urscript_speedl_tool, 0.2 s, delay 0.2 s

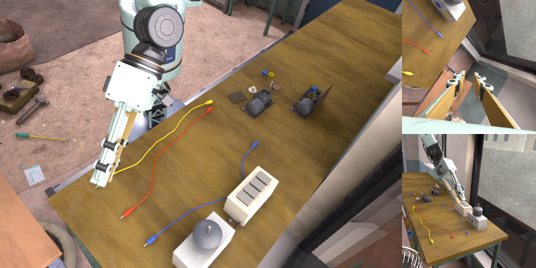R -156 582 353, -30 70 -65, -8 -69 -72, 28. Base. Camera 885, 8 77 64, 99 -11 0

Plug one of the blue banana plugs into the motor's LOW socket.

speedl(in_tool([0.062, -0.010, 0.047, 0.11, -0.14, -0.69]), a=5)
rq_move(215)
set_base([0.000, 0.000, 0.00])
